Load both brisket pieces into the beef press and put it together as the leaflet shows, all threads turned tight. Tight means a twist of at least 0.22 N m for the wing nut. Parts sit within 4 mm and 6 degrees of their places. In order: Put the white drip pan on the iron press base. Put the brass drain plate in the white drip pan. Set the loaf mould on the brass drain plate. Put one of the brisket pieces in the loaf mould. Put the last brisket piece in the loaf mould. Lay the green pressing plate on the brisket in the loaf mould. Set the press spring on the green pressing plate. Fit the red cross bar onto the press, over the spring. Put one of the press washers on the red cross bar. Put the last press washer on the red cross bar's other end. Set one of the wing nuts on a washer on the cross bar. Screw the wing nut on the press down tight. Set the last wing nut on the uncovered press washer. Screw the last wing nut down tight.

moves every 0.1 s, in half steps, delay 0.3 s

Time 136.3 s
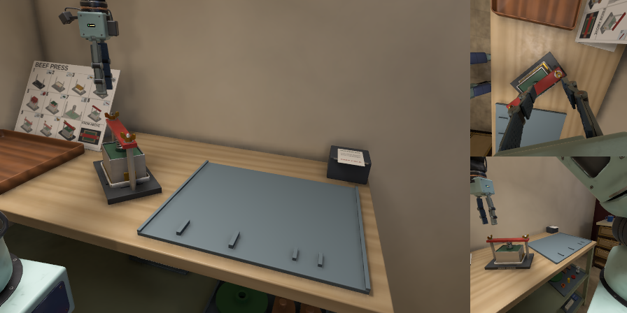C523 R410541461500600501485499599070e396475374

hold
hold
hold
hold
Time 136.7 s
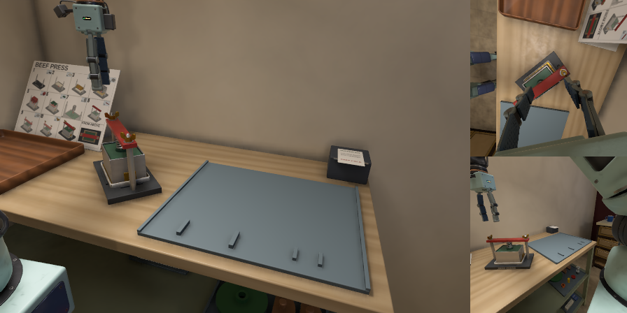C523 R410540459500600500485500599070e396474372

hold
hold
hold
hold
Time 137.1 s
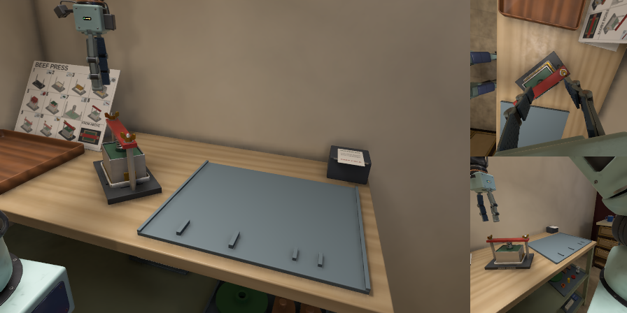C523 R410540459500600500485500599070e396474372

hold
hold
hold
hold
